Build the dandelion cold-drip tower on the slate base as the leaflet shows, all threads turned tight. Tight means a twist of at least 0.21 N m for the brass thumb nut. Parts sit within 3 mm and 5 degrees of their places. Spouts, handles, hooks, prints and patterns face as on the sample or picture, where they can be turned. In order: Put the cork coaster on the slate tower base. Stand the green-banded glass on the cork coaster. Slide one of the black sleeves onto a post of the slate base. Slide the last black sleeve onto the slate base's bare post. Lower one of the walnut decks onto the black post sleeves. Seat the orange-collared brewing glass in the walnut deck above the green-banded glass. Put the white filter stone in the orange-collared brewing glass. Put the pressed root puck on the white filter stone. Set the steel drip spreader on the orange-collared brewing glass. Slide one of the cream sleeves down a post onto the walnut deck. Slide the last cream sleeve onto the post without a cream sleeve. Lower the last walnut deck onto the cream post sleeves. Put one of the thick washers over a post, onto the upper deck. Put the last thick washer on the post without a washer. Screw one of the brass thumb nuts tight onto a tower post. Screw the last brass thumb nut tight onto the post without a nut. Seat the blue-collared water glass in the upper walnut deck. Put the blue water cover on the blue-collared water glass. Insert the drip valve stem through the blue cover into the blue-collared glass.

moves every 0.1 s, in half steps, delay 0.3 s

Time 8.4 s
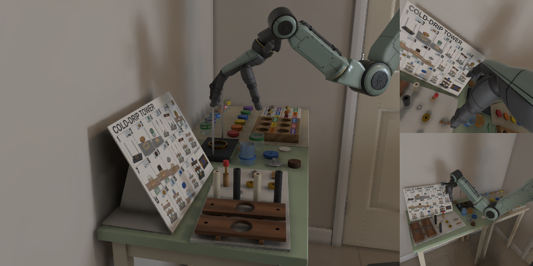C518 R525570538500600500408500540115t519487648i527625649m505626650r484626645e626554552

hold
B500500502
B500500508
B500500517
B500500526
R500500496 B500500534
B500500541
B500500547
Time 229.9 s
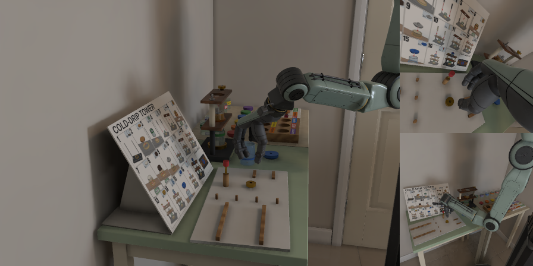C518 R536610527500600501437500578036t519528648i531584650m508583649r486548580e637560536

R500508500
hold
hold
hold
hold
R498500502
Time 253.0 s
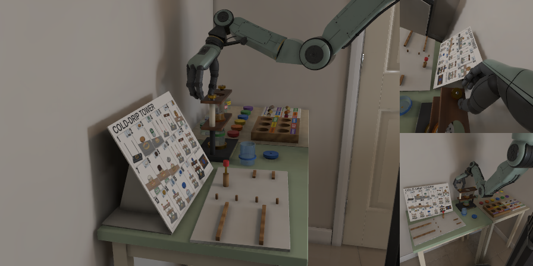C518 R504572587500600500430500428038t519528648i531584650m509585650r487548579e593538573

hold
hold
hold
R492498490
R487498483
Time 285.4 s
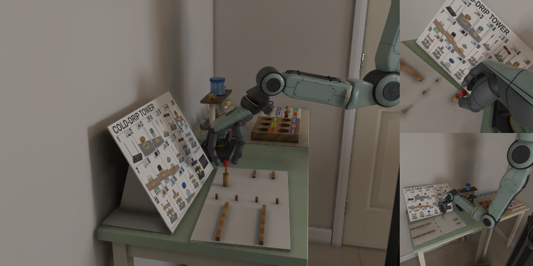C518 R517609527500600500400500508030t519532649i530580650m508581650r487548579e632560539

Rt500505500i500495500m500494500
Rt500505500i500495500m500494500
Rt500505500i500495500m500494500
Rt500500499m500494500
Rt500503499i500498499m500498499
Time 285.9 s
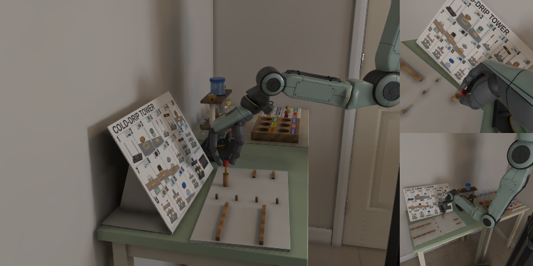C518 R517609527500600500400500508014t520539649i531573650m508571650r487548579e632560539

Rt500508498i499498499m500498498r500500498
Rt501511497i499498499r500500496
Rt501508498
Rr500500496
Rt500506498r500500497
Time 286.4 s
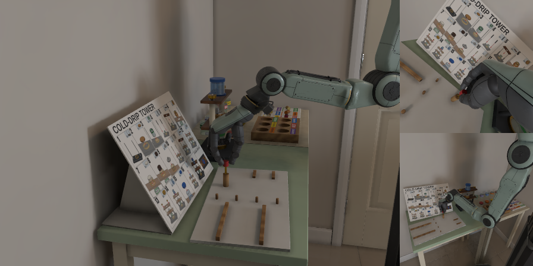C518 R517609527500600500400500508010t520541649i531571650m508568650r487549578e632560539

Rm499497498r500500497
Rr500501497
R500490500i500496498r500501497
R500478500r500501497
R500472500t501507498r500501497
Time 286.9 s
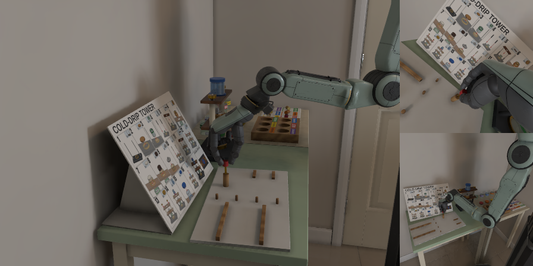C518 R517609527500600500400500508009t519542648i530572650m508569650r487549573e632560539

R500470500500498498500
R500456500i499495499r500501498
R500440502r500501499
R498422510t501507498
R499410520t501508498m500497499
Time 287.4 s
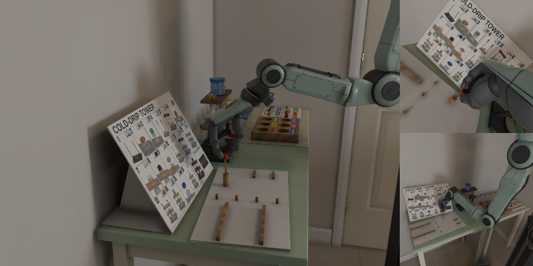C518 R517602527501600500400501507008t519542648i531571650m508568649r487550568e632560539

R498406536
R496412552
R497418562
R497424568
R495428574
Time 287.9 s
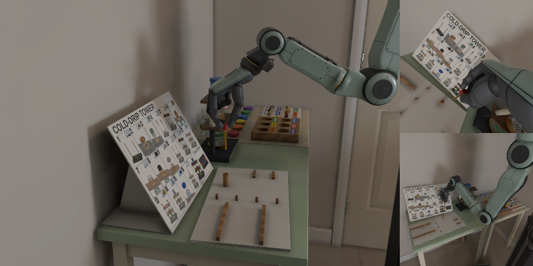C518 R517580533500600500400500507008t519542648i531571650m508568649r487551567e626558539

R495432578
R495436580
R496440584
R496442586i498494498m500498500
R496446588
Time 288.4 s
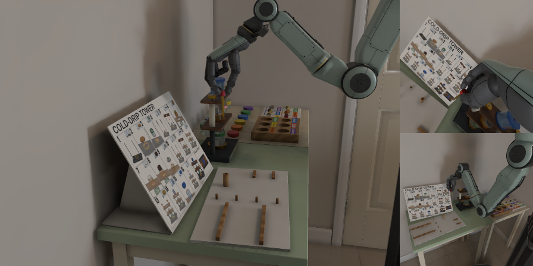C518 R516559553500600499400501507008t519542648i531571650m508568649r487551567e615555545

R498450590
R498454592
R496456592
R494462594502502500500
R496470594
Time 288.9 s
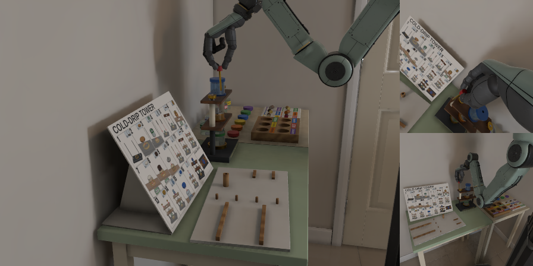C518 R515544577501600499400501507008t519542648i530571650m508568650r487551567e603548558

R496482590
R497500570
R498516546
R501514520
hold
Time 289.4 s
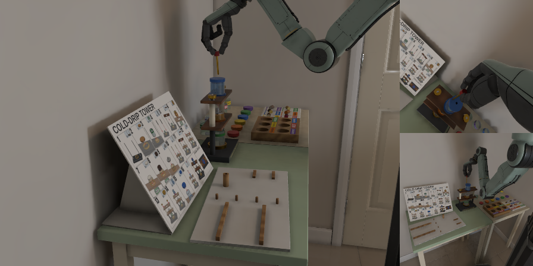C518 R513537603501600500400501507008t519542648i530571650m508568650r487551567e596540573

hold
R500500498
hold
hold
R504504500500500508500
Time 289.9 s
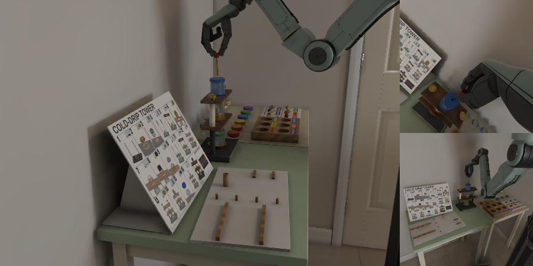C518 R513539607501600500400501507008t519542648i530571650m508568650r487551567e597539575

R510506500503500514500
R510504500503500512500
R504502500
R500510500
R498516500
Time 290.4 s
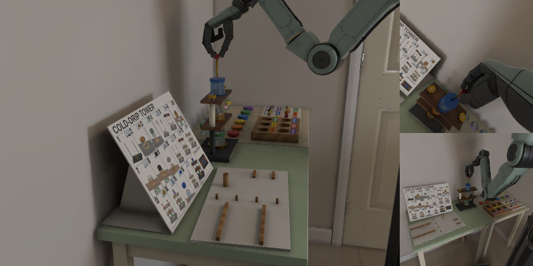C518 R514540607494600501400494507008t519542648i530571650m508568650r487551567e600542574

hold
hold
hold
R500500500
R500504500
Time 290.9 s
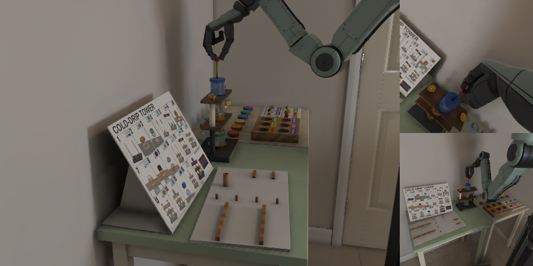C518 R514542607493600502400493507008t519542648i530571650m508568650r487551567e602544573

R500524498
R500544498502500500500
R500556498
R500560498
R500546500
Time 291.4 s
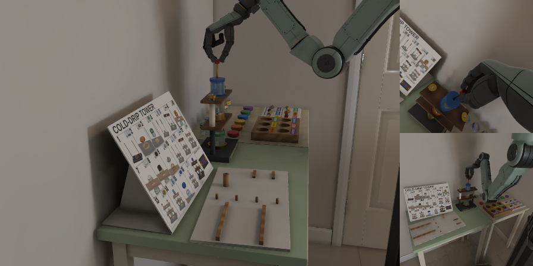C518 R514546607494600502400493507008t519542648i530571650m508568650r487551567e603544572

R502528500
R500512500
hold
hold
hold
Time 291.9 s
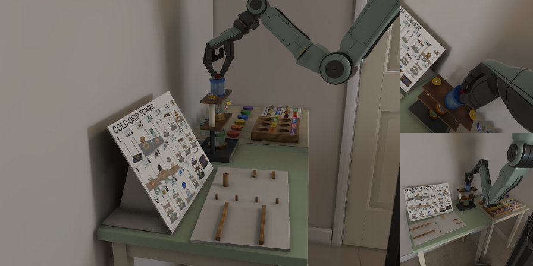C518 R514557607493600502400493507008t519542648i530571650m508568650r487551567e609549568

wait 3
R500502500
hold
hold
Rt501503499i500496499m500499499
Rt500499500i500499500m500499500
Ri500501500m500501500
hold
Rt500499500i500502500m500502500
Rm500502500
Rt500495500i499505500m500506500r500500501
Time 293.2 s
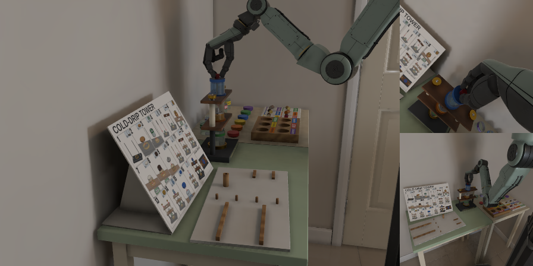C518 R514558607493600502400493507011t519541648i531572650m508568650r487551567e609549568

Rt500490500i500508500m500511500r500498506
Rt501485500i500510500m500513500r500499506
Rt501483500i500509500m500511500r500499507
Rt500490500i500505500r500499506
Rt500499500r500499505
Rt500504500r500499503
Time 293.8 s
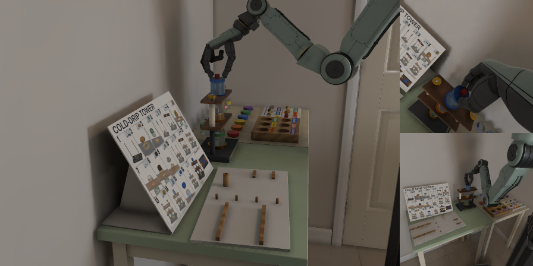C518 R514558607493600502400493507034t520529648i531583650m508581650r487550573e609549568

Rr500500502
R500490498
R502472498
R512456495
R528448491
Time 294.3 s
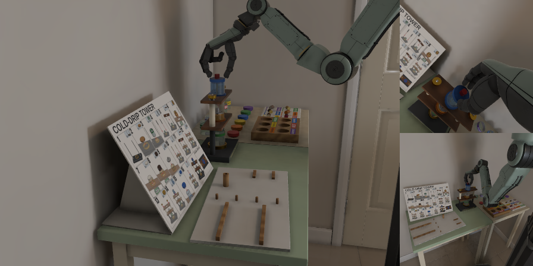C518 R514558607493600502400493507041t520526648i530586650m508585650r487549579e609549568

R543448484
R557456477
R559466477
R551474482
R534484489
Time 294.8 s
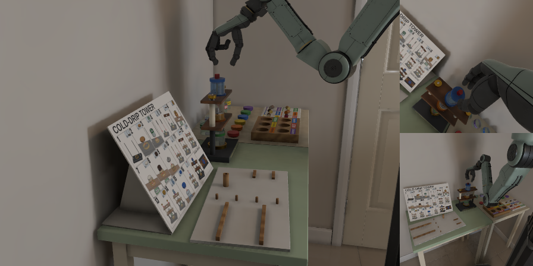C518 R521545604493600503401493507040t520526648i530586650m508586650r487549580e608548569

hold
hold
hold
hold
hold
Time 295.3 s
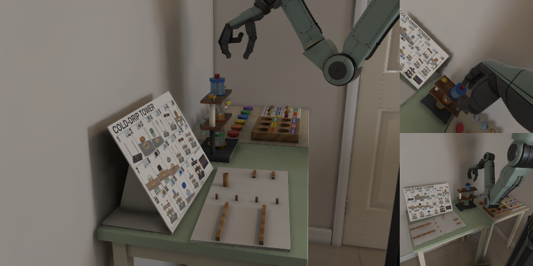C518 R531540600493600503401493507040t520526648i530586650m508586650r487549580e612550569

hold
hold
hold
hold
hold
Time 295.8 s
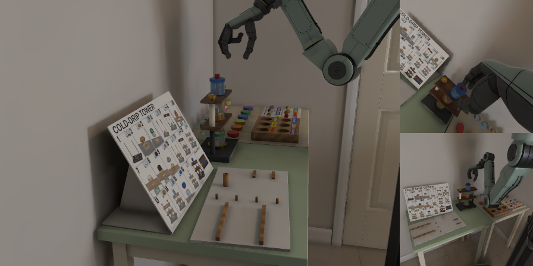C518 R531541600493600502400493507040t520526648i530586650m508586650r487549580e611550569

hold
hold
hold
hold
hold
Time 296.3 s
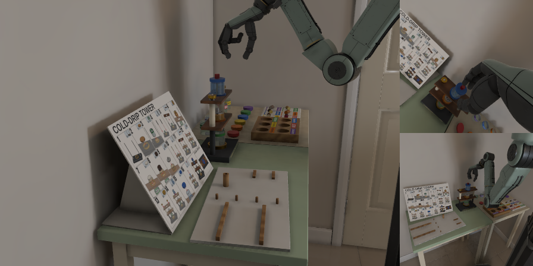C518 R531541600493600502400493507040t520526648i530586650m508586650r487549580e611549569

done
